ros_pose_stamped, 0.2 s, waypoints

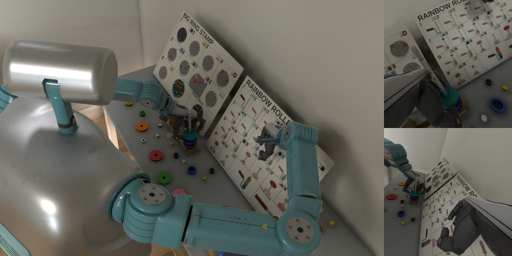R 520 -230 1003, -18 26 -95, 82 57 0, 12, tips 17 28 106, 17 67 107, 6 43 74. L 520 45 865, -11 -29 -95, -94 34 0, 31, tips 16 -15 109, 16 -78 108, 6 -44 63. Base. Camera -254 -628 1975, 53 45 -72, 66 -75 1
right_pose: {position: {x: 0.5198, y: -0.2304, z: 1.0027}, orientation: {x: -0.455, y: -0.876, z: -0.074, w: 0.140}}
right_gripper: {position: 0.0123}
right_thumb: {thumb_x: 0.0173, thumb_y: 0.0277, thumb_z: 0.1061}
right_index: {index_x: 0.0174, index_y: 0.0666, index_z: 0.1075}
right_middle: {middle_x: 0.0063, middle_y: 0.0433, middle_z: 0.0745}
left_pose: {position: {x: 0.5204, y: 0.0448, z: 0.8649}, orientation: {x: 0.567, y: -0.808, z: 0.090, w: 0.128}}
left_gripper: {position: 0.0313}
left_thumb: {thumb_x: 0.0163, thumb_y: -0.0148, thumb_z: 0.1086}
left_index: {index_x: 0.0160, index_y: -0.0779, index_z: 0.1082}
left_middle: {middle_x: 0.0065, middle_y: -0.0444, middle_z: 0.0632}
base: {forward: 0.0000, left: 0.0000, turn_left: 0.000}

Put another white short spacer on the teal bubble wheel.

right_pose: {position: {x: 0.5200, y: -0.2303, z: 1.0027}, orientation: {x: -0.455, y: -0.876, z: -0.074, w: 0.140}}
right_thumb: {thumb_x: 0.0173, thumb_y: 0.0276, thumb_z: 0.1060}
right_index: {index_x: 0.0173, index_y: 0.0666, index_z: 0.1074}
right_middle: {middle_x: 0.0065, middle_y: 0.0434, middle_z: 0.0742}
left_pose: {position: {x: 0.5204, y: 0.0448, z: 0.8669}, orientation: {x: 0.568, y: -0.808, z: 0.091, w: 0.128}}
left_gripper: {position: 0.0331}
left_thumb: {thumb_x: 0.0153, thumb_y: -0.0138, thumb_z: 0.1086}
left_index: {index_x: 0.0152, index_y: -0.0793, index_z: 0.1097}
left_middle: {middle_x: 0.0065, middle_y: -0.0434, middle_z: 0.0692}
base: {forward: 0.0000, left: 0.0001, turn_left: 0.000}
